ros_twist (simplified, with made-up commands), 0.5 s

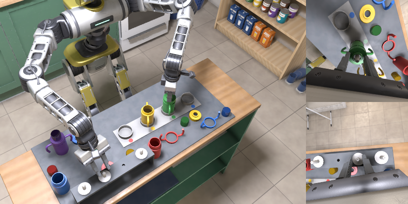R 668 -332 164, 45 7 -89, 14 -99 -1, 31. L 507 105 131, 1 1 -100, 71 -70 0, 42. Base. Camera 1141 -494 1185, -48 38 -79, 58 81 4

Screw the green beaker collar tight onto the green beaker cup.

right_twist: {linear: {x: 0.004, y: 0.000, z: -0.002}, angular: {x: 0.00, y: 0.00, z: 0.00}}
right_gripper: {position: 0.031}
left_twist: {linear: {x: 0.000, y: 0.000, z: 0.000}, angular: {x: 0.00, y: 0.00, z: 0.00}}
left_gripper: {position: 0.042}
cmd_vel: {linear: {x: 0.000, y: 0.000}, angular: {z: 0.000}}
